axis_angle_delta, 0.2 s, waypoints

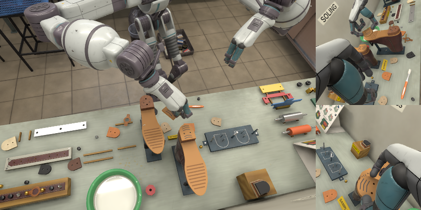R 661 -433 300, -2 19 -98, 97 23 3, 30, tips 24 24 137, 24 92 138, 9 55 80. L 621 -128 373, -1 0 -100, -29 96 0, 31, tips 22 -32 153, 29 -83 155, 5 -84 154. Base. Camera 909 -685 909, -41 30 -86, 54 84 3

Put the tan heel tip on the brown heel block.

right position: -2.8 -0.6 -1.0; rotation: 0.00 0.06 1.00 9.0; gripper: 1.4; thumb: 0.0 0.9 -0.3; index: 0.1 -0.8 -0.2; middle: 0.0 0.0 0.0
left position: -0.1 0.1 0.1; rotation: 0.80 -0.38 0.47 0.7; gripper: 3.0; thumb: 0.0 0.1 0.0; index: 0.0 0.0 0.0; middle: 0.0 -0.1 0.0
base: -0.1 0.0 0.0
